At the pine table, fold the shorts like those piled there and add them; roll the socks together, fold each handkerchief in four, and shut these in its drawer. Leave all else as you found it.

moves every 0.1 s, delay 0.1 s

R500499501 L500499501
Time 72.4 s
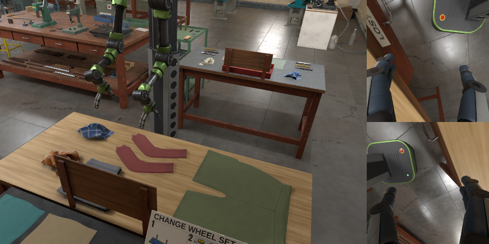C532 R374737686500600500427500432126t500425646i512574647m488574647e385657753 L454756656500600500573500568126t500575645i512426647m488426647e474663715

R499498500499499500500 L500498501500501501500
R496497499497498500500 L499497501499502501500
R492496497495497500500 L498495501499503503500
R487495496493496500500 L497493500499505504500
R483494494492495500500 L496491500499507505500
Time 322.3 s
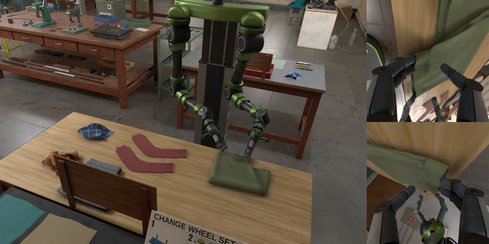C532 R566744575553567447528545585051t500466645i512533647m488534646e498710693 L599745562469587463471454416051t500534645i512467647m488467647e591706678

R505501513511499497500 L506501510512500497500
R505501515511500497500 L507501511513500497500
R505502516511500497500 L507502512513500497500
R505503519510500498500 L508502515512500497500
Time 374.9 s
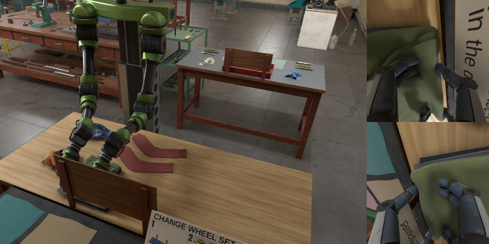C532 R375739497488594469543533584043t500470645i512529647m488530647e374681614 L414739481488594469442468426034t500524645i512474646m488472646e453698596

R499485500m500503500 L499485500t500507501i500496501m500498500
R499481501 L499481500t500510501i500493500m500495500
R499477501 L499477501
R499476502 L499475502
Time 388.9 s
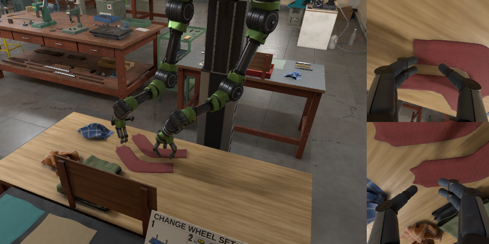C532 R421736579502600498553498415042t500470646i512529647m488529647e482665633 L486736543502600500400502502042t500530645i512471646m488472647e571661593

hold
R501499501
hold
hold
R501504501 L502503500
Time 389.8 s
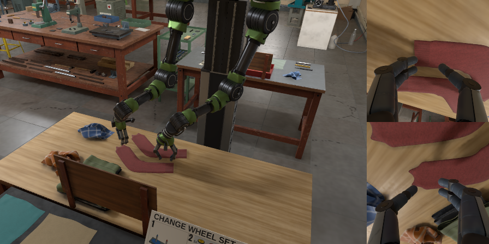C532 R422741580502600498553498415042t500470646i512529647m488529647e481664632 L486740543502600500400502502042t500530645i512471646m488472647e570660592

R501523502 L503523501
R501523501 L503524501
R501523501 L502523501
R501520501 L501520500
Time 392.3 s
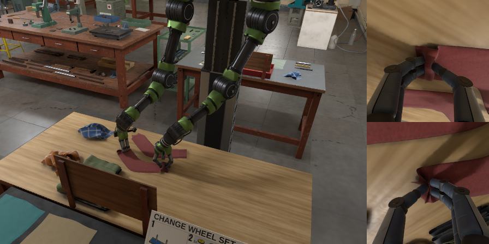C532 R424753576502600498553497415001t500493646i512511647m488511647e479662627 L483753543502600500400502502010t500515645i512487646m488489647e561654586

R503499497t500506500i500495500m500494500 L498499501t500495500i500505500m500505500
Rt500504499i500494499m500494499 L499500501t500495500i500505500m500505500
Ri500494499m500493499 Lt500496500i500505500m500505500
Ri500493499m500493499 Lt500495500i500505500m500506500
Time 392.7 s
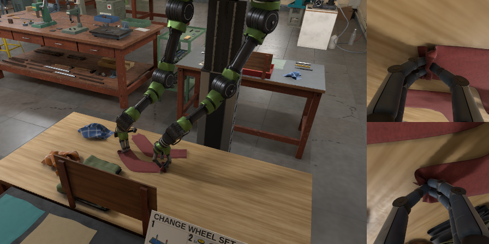C532 R424753575502600498553497415000t500495647i512508647m488508648e479662627 L482753543502600500400502502000t500510646i512491647m488494647e560654586

Ri500493499m500493499 Lt500494500i500505500
Rt500509496i500494497m500493497 Li500506500m500503499
Rt500520489i500486492m500485492 L501500501500500499500t500499499i500507499
Rt500529481i500478487m500477487 Lt500487493i500510495m500513494
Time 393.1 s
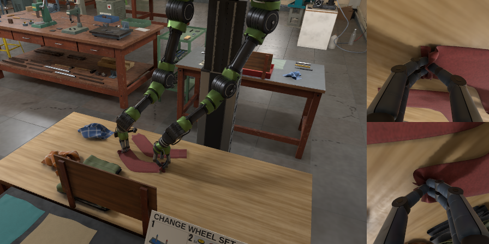C532 R424753575502600498553497415000t500495647i512505647m488505648e479662627 L481753543502600500400502502000t500509647i512494648m488495648e559654586

Rt500529480i500477487m500477486 Lt500476487i500518490m500521490
Lt500468480i500524486m500527485
Rt500526482i500480488
L502500501t500470481i500523487
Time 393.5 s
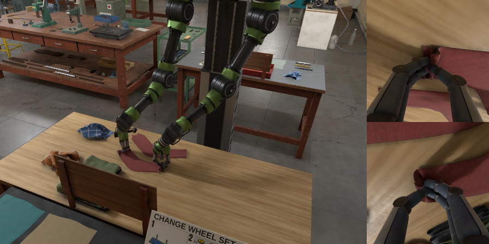C532 R424753575502600498553497415000t500500644i512502646m488503646e479662627 L482753543503600500400503502000t500507646i512496647m488497647e559653586

hold
R501497501 L502497501
R502494501 L502494501
R503489502 L501490502
R503485502t500525483 L501486503
R504483503 L501484505
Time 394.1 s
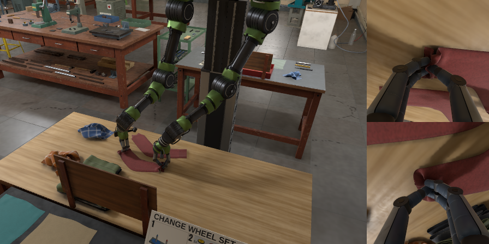C532 R424751575502600497553497415000t500501644i512502645m488502646e480663628 L482751543503600500400503502000t500507646i512496647m488497647e561655588

R504483504m500479488 L501482505
R505483504 L501483506
R505484505 L500483506
R505486504 L500486506
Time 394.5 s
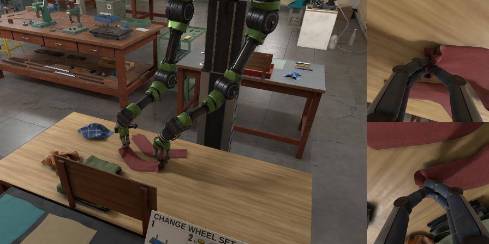C532 R426745577502600497553497415000t500502644i512502645m488502646e482664632 L481745545503600500400503502000t500507646i512496647m488497647e565658591

R504489503 L501489505
R504493503 L501493504
Ri500481489
Ri500482490
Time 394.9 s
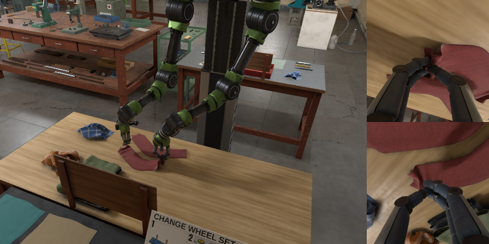C532 R427742578502600497553497415000t500504643i512500644m488500645e483665633 L481742546503600500400503502000t500507646i512496647m488497647e566659592

R501499500
Rt500491503i500504502m500504502
hold
Rm500503501
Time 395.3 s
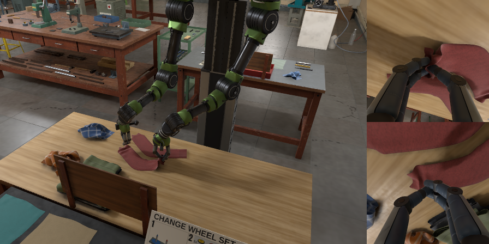C532 R427742578502600498553497415000t500500644i512502646m488502646e483665633 L481742546503600500400503502000t500507646i512496647m488497647e566659592

Rt500497501i500500501m500500499
Rt500499500i500499500m500499499
Ri500500499
Rt500496501i500502501m500502501
Rt500495501i500504501m500503501
Ri500503501
hold
Rt500496501
hold
Rt500490502i500510502m500509502
Rt500474504i500523504m500522503
R501500500500499500500t500464503i500537503m500536502
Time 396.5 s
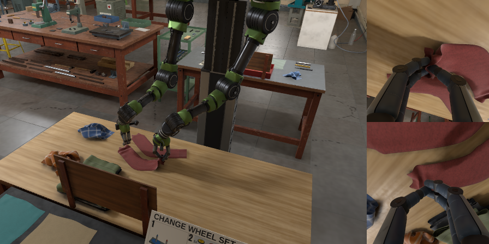C532 R427742578502600498553497415000t500496643i512504645m488504646e483665633 L481742546503600500400503502000t500507646i512496647m488497647e566659592

R502501500500498500500t500468501i500527501m500527501
R502501500t500482499i500519499m500520499
R502501500500498501500m500509499
R502501499500498501500t500499500i500504499m500504499
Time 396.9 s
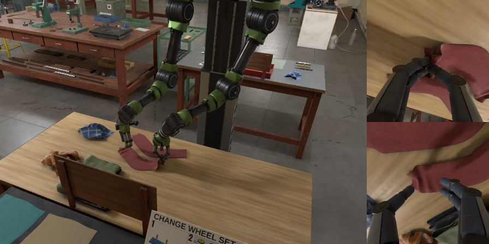C532 R427742577502600498554497416059t500460645i512536648m488536648e483665633 L481742546503600500400503502000t500507646i512496647m488497647e566659592

R502502499500498500500
R502502499500498500500t500501500i500500499
R502501500500498500500t500501500
R502501500500498500500i500499500m500499500
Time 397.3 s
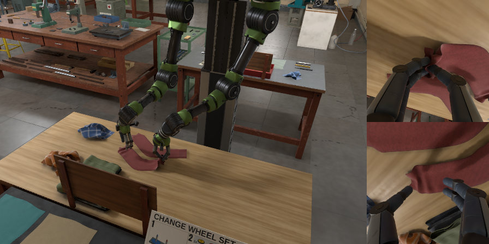C532 R427743577502600498556497417061t500460645i512538647m488538647e484665633 L481742546503600500400503502000t500507646i512496647m488497647e566659592

R503501500500498500500
R503501500500498500500t500501501i500499500
R502501500500498500500
R502501500t500501500
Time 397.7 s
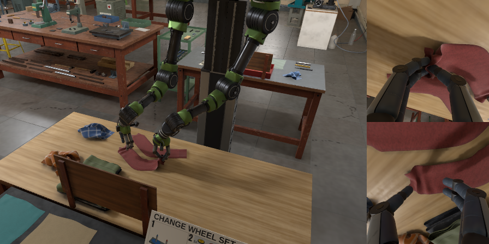C532 R428744577502600498558497419059t500461646i512537647m488538647e484665633 L481742546503600500400503502000t500507646i512496647m488497647e566659592

R501501500500499501500
R501502500
R501503500
R501506501
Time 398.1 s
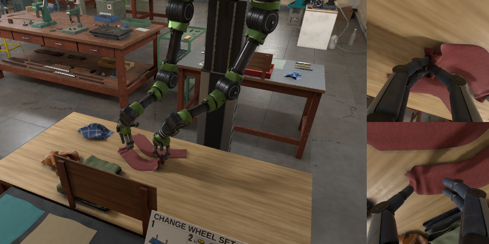C532 R428745577501600498559498419058t500462645i512537647m488538647e484665633 L481742546503600500400503502000t500507646i512496647m488497647e566659592

R501508501
R501511501
R501511500
R502511501
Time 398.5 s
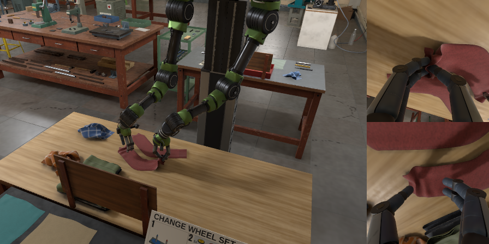C532 R428748577501600498559498420058t500462645i512537647m488538647e483664632 L481742547503600500400503502000t500507646i512496647m488497647e566659592

R502511501
R501510501
R501507500500500500500
R501504500
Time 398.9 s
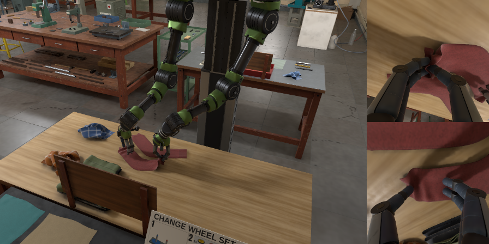C532 R428752577501600498559498419058t500462645i512537647m488538647e482664630 L481742546503600500400503502000t500507646i512496647m488497647e566659592

hold
hold
hold
Rt500505500i500495500m500495500
hold
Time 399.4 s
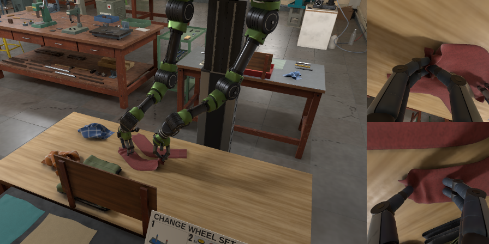C532 R428753577501600498559498419057t500463645i512537647m488537647e482664630 L481742547503600500400503502000t500507646i512496647m488497647e566659592

Rt500505500i500495500m500495500
Rt500505500i500495500m500494500
Rt500505500i500495500m500494500
Rt500505500i500495500m500494499
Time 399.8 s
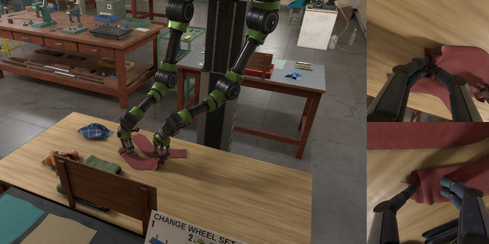C532 R428753577501600498559498420045t500469645i512531647m488531647e482664630 L481742546503600500400503502000t500507646i512496647m488497647e566659592

Rt500505500i500495500m500494499
Rt500505500i500495500m500494500
Rt500505500i500494500m500495500
Rt500505500i500495500m500495500
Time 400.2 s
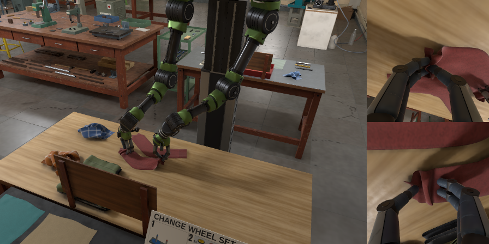C532 R428753577501600498559498419033t500474645i512525647m488524647e482664630 L481742547503600500400503502000t500507646i512496647m488497647e566659592

Rt500505500i500494500m500495500
Rt500505500i500494500m500495500
Rt500505500i500494500m500495500
Rt500505500i500494500m500495500
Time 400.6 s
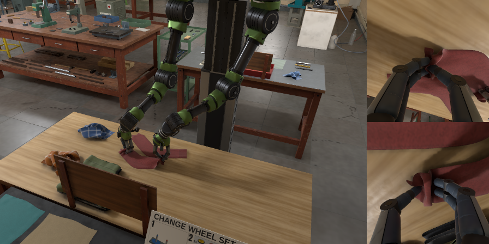C532 R428753577501600498559498420022t500480645i512519647m488519647e482664630 L481742547503600500400503502000t500507646i512496647m488497647e566659592

Rt500505500i500494500m500495500
Rt500505500i500494500m500495500
Rt500505500i500494500m500494500
Rt500505500i500494499m500494500
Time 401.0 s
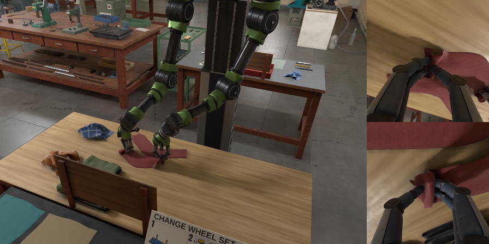C532 R428753577501600498559498420010t500486645i512513647m488514647e482664630 L481742547503600500400503502000t500507646i512496647m488497647e566659592

Rt500505500i500493499m500494499
Rt500505500i500494499m500494499
Rt500505500i500494500m500494500
Rt500506500i500494500
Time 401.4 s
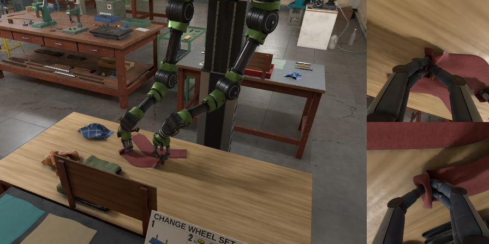C532 R428753577501600498559498419002t500490646i512508647m488509647e482664630 L481742547503600500400503502000t500507646i512496647m488497647e566659592

Rt500502499i500493499m500494499
Ri500492499m500492499
Rt500506498i500494498m500495498
Rt500518492i500487494m500487494
Rt500528484i500480488m500480488
Rt500532480i500475485m500476486
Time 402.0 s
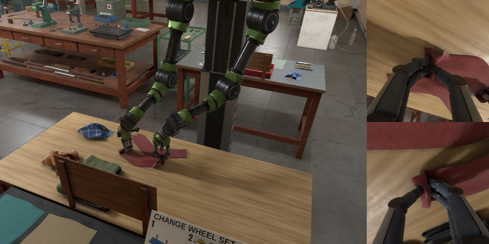C532 R428753576501600498559498420000t500490647i512506648m488507648e482664630 L481742546503600500400503502000t500507646i512496647m488497647e566659592

R500500501
Ri500476486
R500500502
hold
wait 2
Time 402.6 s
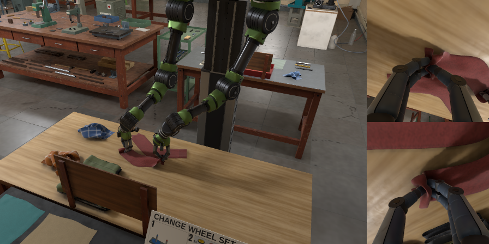C532 R428753577501600498559498420000t500491646i512505647m488506647e482664630 L481742547503600500400503502000t500507646i512496647m488497647e566659592

hold
hold
R500499502
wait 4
R500500502
hold
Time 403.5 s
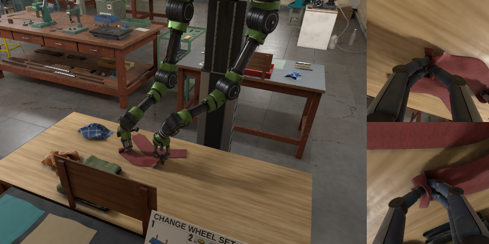C532 R427753577501600498559498419000t500491646i512505647m488506647e482664630 L481742547503600500400503502000t500507646i512496647m488497647e566659592

R500500502499500500500
hold
R501499501499500499500
R501499501
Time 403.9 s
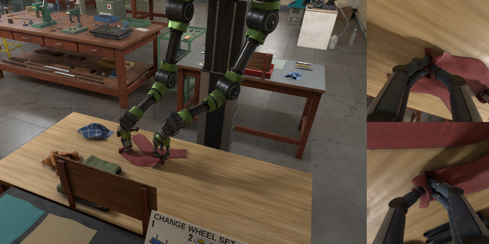C532 R427753577502600497559497420000t500491646i512505647m488506647e482664631 L481742547503600500400503502000t500507646i512496647m488497647e566659592

hold
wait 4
R501498501 L502498501
R501496500 L502497502
R501493500 L503496504
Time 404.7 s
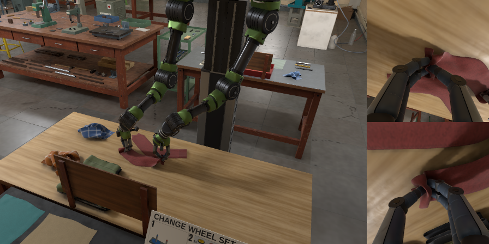C532 R427753578502600497559496420000t500491646i512505647m488506647e482664631 L481742547503600500400503502000t500507646i512496647m488497647e566659592

R502490500 L504495506
R503488501 L505494507
R503486501 L505493508
R504484501 L506492509
